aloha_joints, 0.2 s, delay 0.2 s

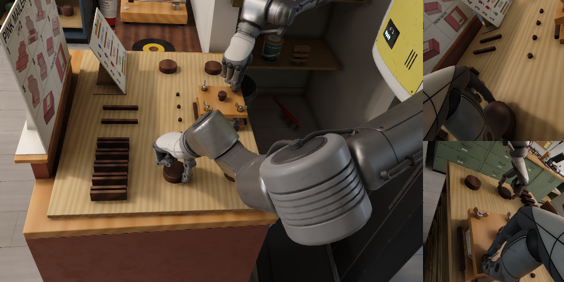R joints 3 59 -32 138 51 -60 -3, 412 -233 89, -1 0 -100, 52 86 -1, 2, tips 16 37 134, 18 63 135, 7 47 74, -11 44 64. L joints 69 44 -109 105 13 -34 84, 579 60 31, 0 0 -100, -76 65 0, 37, tips 12 -11 134, 19 -80 135, 7 -49 67, -11 -46 60. Torso joints 822. Base. Camera 581 687 735, -10 -72 -69, -99 3 11
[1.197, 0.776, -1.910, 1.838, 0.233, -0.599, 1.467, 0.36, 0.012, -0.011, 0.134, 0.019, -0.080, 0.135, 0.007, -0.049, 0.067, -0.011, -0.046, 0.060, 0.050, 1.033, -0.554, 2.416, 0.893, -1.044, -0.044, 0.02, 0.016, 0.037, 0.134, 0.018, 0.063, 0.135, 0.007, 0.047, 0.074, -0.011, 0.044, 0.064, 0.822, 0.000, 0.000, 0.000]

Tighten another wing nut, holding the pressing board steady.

[1.188, 0.774, -1.906, 1.832, 0.227, -0.602, 1.472, 0.21, 0.014, -0.042, 0.129, 0.019, -0.055, 0.128, 0.007, -0.048, 0.067, -0.011, -0.046, 0.060, -0.103, 0.747, -0.520, 2.479, 0.311, -1.313, 0.467, 0.00, 0.017, 0.047, 0.130, 0.019, 0.054, 0.131, 0.007, 0.047, 0.069, -0.011, 0.046, 0.060, 0.821, 0.000, 0.000, 0.000]
